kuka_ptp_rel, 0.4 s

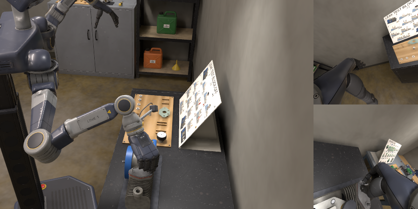R joints 90 73 -67 92 38 -93 56, 392 -608 151, 0 -2 -100, 35 -94 2, 1, tips 16 35 124, 16 59 126, 7 43 68, -10 42 60, -22 40 55. L joints 71 101 -43 103 91 -103 35, 422 298 359, 0 0 -100, -100 0 0, 96, tips 15 12 123, 21 -106 124, 4 -106 125, -13 -107 122, -28 -104 102. Torso joints 620. Base. Camera 155 -1294 887, 29 79 -55, 95 -32 4

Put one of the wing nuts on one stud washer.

R: PTP_REL {A1 0.10, A2 -0.48, A3 -0.30, A4 -0.05, A5 -0.41, A6 0.41, A7 0.00}
R: GRIP(0.0)
